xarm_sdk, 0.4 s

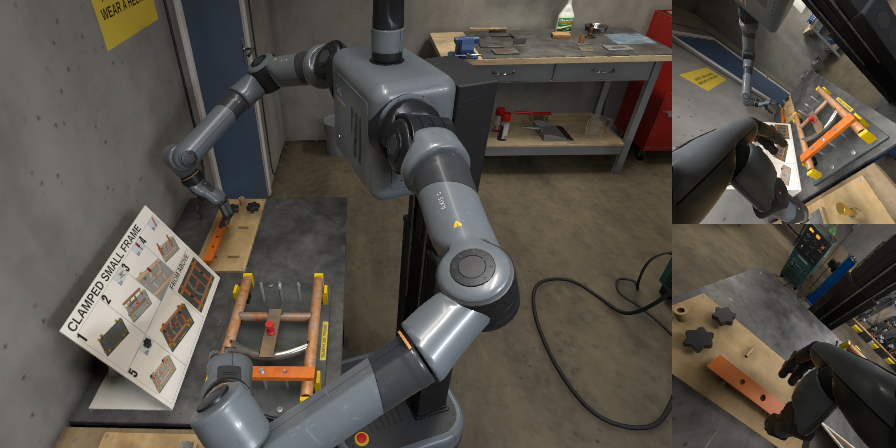R 466 -357 111, 23 -3 -97, -92 33 -23, 53, tips 17 12 123, 27 81 125, 6 81 125, -16 81 121. L 464 382 248, 23 -25 -94, 19 96 -21, 80, tips 17 1 124, 28 -95 125, 6 -95 125, -17 -95 121. Base. Camera 403 847 912, -21 -77 -60, -96 29 -3
right.set_servo_cartesian([466.1, -356.9, 110.6, -166.8, 3.0, -109.0])
right.set_gripper_position(466)
right.move_thumb(16.9, 11.9, 123.4)
right.move_index(26.7, 81.2, 124.8)
right.move_middle(5.6, 80.8, 124.8)
right.move_ring(-15.6, 81.0, 120.8)
left.set_servo_cartesian([464.5, 382.5, 248.0, -167.3, 15.5, 172.0])
left.set_gripper_position(706)
left.move_thumb(16.8, 1.3, 123.7)
left.move_index(28.0, -95.0, 124.8)
left.move_middle(5.6, -94.9, 124.6)
left.move_ring(-16.9, -95.0, 121.0)
base.move(0.0, 0.0, 0.0)

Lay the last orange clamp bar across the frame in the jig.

right.set_servo_cartesian([467.5, -358.7, 83.1, -166.8, 3.0, -109.1])
right.set_gripper_position(468)
right.move_thumb(17.0, 11.7, 123.4)
right.move_index(26.8, 82.1, 124.8)
right.move_middle(5.6, 81.2, 124.8)
right.move_ring(-15.6, 80.2, 120.8)
left.set_servo_cartesian([464.6, 382.5, 248.0, -167.3, 15.5, 172.0])
left.set_gripper_position(705)
left.move_thumb(16.9, 1.4, 123.2)
left.move_index(28.4, -95.2, 124.8)
left.move_middle(5.6, -95.1, 124.6)
left.move_ring(-17.3, -94.8, 121.0)
base.move(0.2, 0.0, 0.0)
